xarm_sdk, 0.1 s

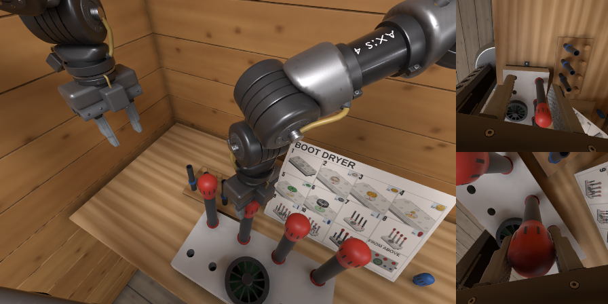R 359 -5 277, -1 -1 -100, 73 -68 0, 46. L 410 268 424, 0 0 -100, 87 -49 0, 44. Base. Camera 131 12 696, 68 10 -73, 14 -99 0
right.set_servo_cartesian([358.6, -4.7, 277.2, -179.9, 0.9, 47.2])
right.set_gripper_position(354)
left.set_servo_cartesian([410.5, 267.9, 423.7, 179.9, -0.2, 61.0])
left.set_gripper_position(342)
base.move(0.0, 0.0, 0.0)

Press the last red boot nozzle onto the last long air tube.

right.set_servo_cartesian([357.0, -4.8, 279.1, -179.8, 0.8, 47.2])
right.set_gripper_position(278)
left.set_servo_cartesian([409.3, 267.5, 424.2, 179.9, -0.2, 61.0])
